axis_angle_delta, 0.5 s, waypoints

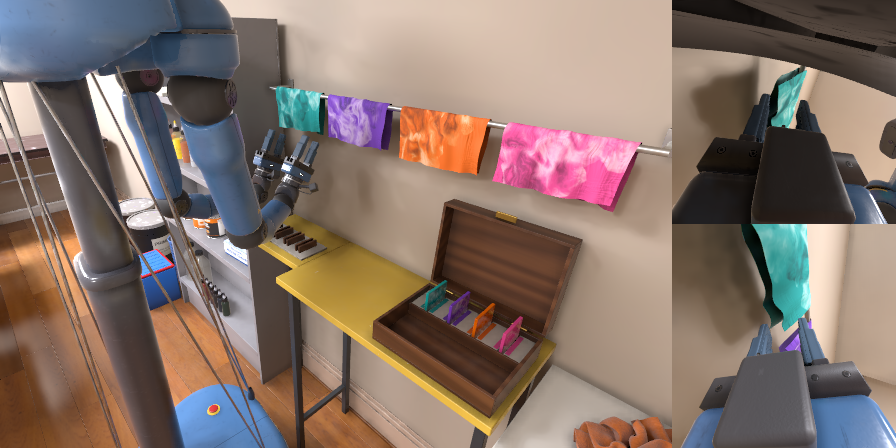R 525 102 377, 55 5 83, -83 -8 55, 40. L 510 287 368, 45 4 89, -89 -8 45, 40. Base. Camera -179 -928 693, 56 70 -44, 79 -62 1

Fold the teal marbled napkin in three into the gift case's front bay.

right position: 0.6 -0.2 0.6; rotation: 0.20 -0.96 -0.18 2.2
left position: 0.6 -0.2 0.2; rotation: 0.13 -0.99 0.02 4.6
base: 0.0 0.0 0.0
